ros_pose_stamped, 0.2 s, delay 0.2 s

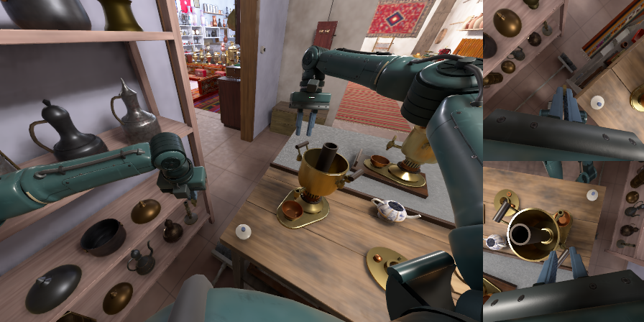R 532 -336 296, -29 11 -95, 35 94 1, 24. L 463 50 164, 26 -5 -97, -16 -99 1, 5. Base. Head -14 38. Camera 113 -21 551, 76 -19 -62, -24 -97 0
right_pose: {position: {x: 0.5322, y: -0.3361, z: 0.2962}, orientation: {x: -0.174, y: -0.972, z: -0.031, w: 0.155}}
right_gripper: {position: 0.0243}
left_pose: {position: {x: 0.4625, y: 0.0496, z: 0.1639}, orientation: {x: 0.988, y: -0.077, z: 0.131, w: 0.014}}
left_gripper: {position: 0.0048}
base: {forward: 0.0000, left: 0.0000, turn_left: 0.000}
head: {pan: -0.240, tilt: 0.664}

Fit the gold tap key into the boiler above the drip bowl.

right_pose: {position: {x: 0.5249, y: -0.3208, z: 0.3069}, orientation: {x: 0.072, y: -0.982, z: 0.012, w: 0.175}}
left_pose: {position: {x: 0.4629, y: 0.0493, z: 0.1642}, orientation: {x: 0.988, y: -0.078, z: 0.131, w: 0.014}}
left_gripper: {position: 0.0000}
